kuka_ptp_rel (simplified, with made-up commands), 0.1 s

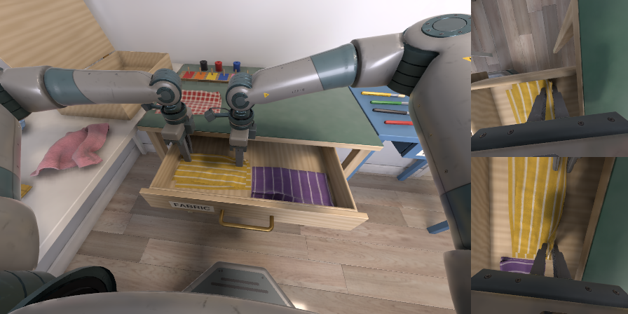R joints 104 10 -108 105 -80 72 2, 515 42 723, 0 0 -100, 100 0 0, 16. L joints 96 48 -99 121 92 -84 -18, 515 229 722, 0 0 -100, 100 0 0, 16. Torso joints 471. Base. Camera 132 11 1192, 64 8 -76, 12 -99 0

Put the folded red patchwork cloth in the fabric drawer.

R: PTP_REL {A1 -0.01, A2 0.00, A3 0.00, A4 -0.22, A5 0.11, A6 0.11, A7 -0.23}
R: GRIP(25.6)
L: PTP_REL {A1 0.01, A2 0.14, A3 0.00, A4 0.40, A5 -0.46, A6 0.13, A7 0.30}
L: GRIP(26.3)
